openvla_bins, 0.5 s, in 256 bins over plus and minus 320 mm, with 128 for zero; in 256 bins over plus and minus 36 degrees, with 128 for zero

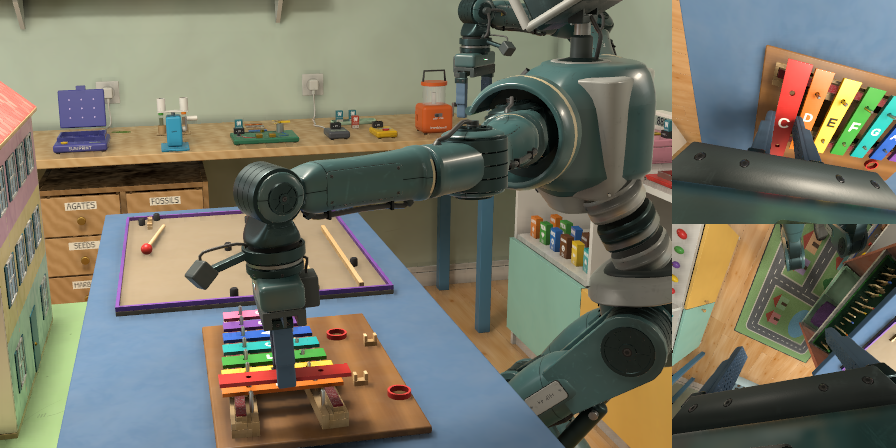R 301 -252 1954, 2 96 26, -55 23 -80, 110. L -59 166 1019, 6 96 28, -19 -26 95, 25. Base. Camera 505, -2 -96 -26

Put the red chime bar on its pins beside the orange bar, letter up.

128 128 128 128 128 128 255 128 132 129 126 128 127 0 128 128 128
